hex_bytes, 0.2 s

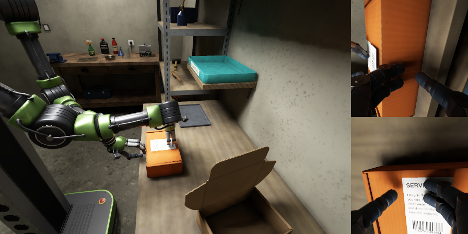R -20 501 595, 4 98 21, 19 20 -96, 38, tips 0 -26 145, 12 29 148, -12 28 148. L -153 558 544, 83 53 15, -52 85 -9, 16, tips 0 17 146, 12 -15 146, -12 -16 146. Base. Camera 599, 1 55 84, 100 -1 0

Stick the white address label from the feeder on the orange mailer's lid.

6C87F57F5800800800A598008008008007E37F8800800800800800800800800800DE9800800800800800800800800800804800800
